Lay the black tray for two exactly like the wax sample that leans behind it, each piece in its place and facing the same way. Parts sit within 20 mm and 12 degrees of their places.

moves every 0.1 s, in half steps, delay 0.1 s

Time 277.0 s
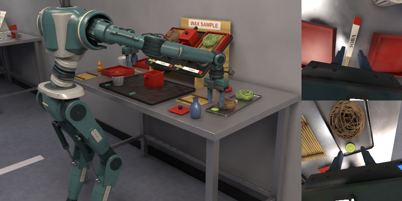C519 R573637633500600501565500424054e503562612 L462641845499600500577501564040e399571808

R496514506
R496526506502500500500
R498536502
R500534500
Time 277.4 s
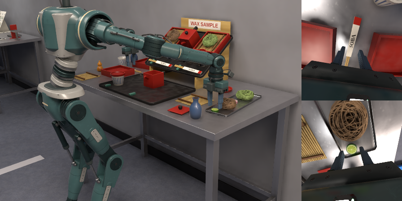C519 R572641634500600502565501424047e503563612 L462641845499600500577501564040e399571808

R500524500500500500484
R500512500
hold
hold
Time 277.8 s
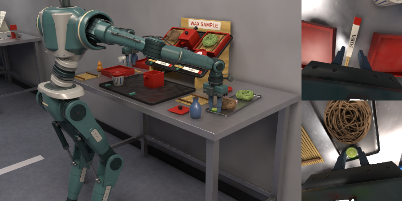C519 R572645634501600502565501424034e504565614 L462641845499600500577501564040e399571808

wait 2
R500484498500500500497
R498466502
R486462514
R470472530
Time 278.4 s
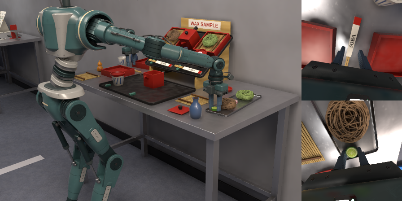C519 R572640634501600502565501424033e503563611 L462641845499600500577501564040e399571808

R451478549
R433478567
R417478581
R407478592
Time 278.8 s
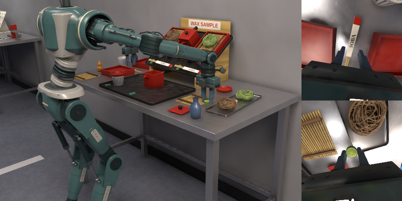C519 R563636644501600502565501424033e500559607 L462641845499600500577501564040e399571808

R404480596
R402480598
R402480598
R402482598
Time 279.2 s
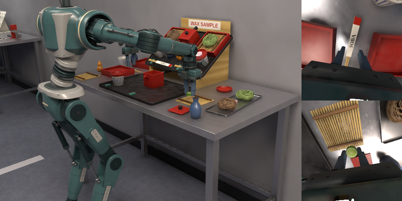C519 R541631665501600502565500424033e499557605 L462641845499600500577501564040e399571808

R404482598e522518530
R404482598
R404482598
R402486598
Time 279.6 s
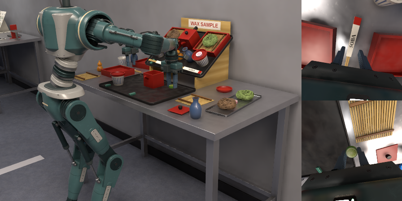C519 R523628683501600502565500424033e502561611 L462641845499600500577501564040e399571808

R402486598
R402486598
R404486598e530542612
R402488598e524536624
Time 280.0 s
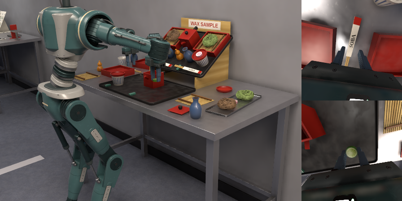C519 R503624703501600502565501424033e510570628 L462641845499600500577501564040e399571808

R402488598
R402490596
R402490596
R404490598e480506640
